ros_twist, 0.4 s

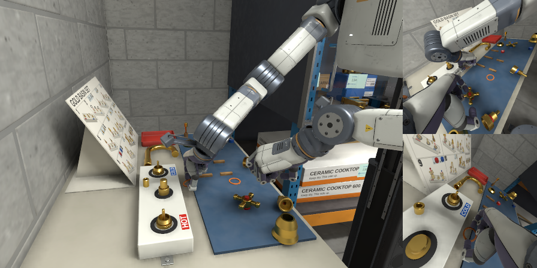R 573 -52 19, 11 0 -99, 2 -100 0, 18, tips 17 24 107, 17 69 108, 7 43 68, -10 41 60, -21 40 55. L 397 89 104, -19 -32 -93, -87 50 0, 24, tips 17 -20 107, 17 -74 108, 7 -43 74, -10 -40 66, -22 -39 60. Base. Camera 680 586 416, -20 -92 -35, -98 21 2

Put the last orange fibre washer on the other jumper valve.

right_twist: {linear: {x: 0.083, y: -0.048, z: 0.116}, angular: {x: 0.04, y: -0.30, z: 0.28}}
right_gripper: {position: 0.014}
right_thumb: {thumb_x: 0.000, thumb_y: 0.000, thumb_z: 0.000}
right_index: {index_x: 0.000, index_y: 0.000, index_z: 0.000}
right_middle: {middle_x: 0.000, middle_y: 0.000, middle_z: 0.000}
right_ring: {ring_x: 0.000, ring_y: 0.000, ring_z: 0.000}
right_little: {little_x: 0.000, little_y: 0.000, little_z: 0.000}
left_twist: {linear: {x: 0.040, y: -0.186, z: -0.098}, angular: {x: 0.00, y: 0.00, z: 0.00}}
left_gripper: {position: 0.024}
left_thumb: {thumb_x: 0.000, thumb_y: 0.000, thumb_z: 0.000}
left_index: {index_x: 0.000, index_y: 0.000, index_z: 0.000}
left_middle: {middle_x: 0.000, middle_y: 0.000, middle_z: 0.000}
left_ring: {ring_x: 0.000, ring_y: 0.000, ring_z: 0.000}
left_little: {little_x: 0.000, little_y: 0.000, little_z: 0.000}
cmd_vel: {linear: {x: 0.000, y: 0.000}, angular: {z: 0.000}}
